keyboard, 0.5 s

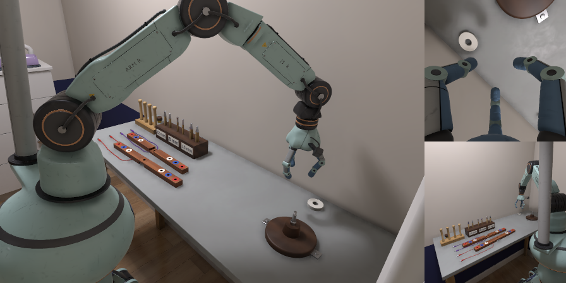R 276 443 714, 2 100 4, -92 1 39, 63, tips 0 -40 146, 34 20 147, -34 20 147. Base. Camera 575, 1 44 90, 100 -3 0

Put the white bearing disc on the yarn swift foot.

> d61 f62 s10 i1 e2 l1
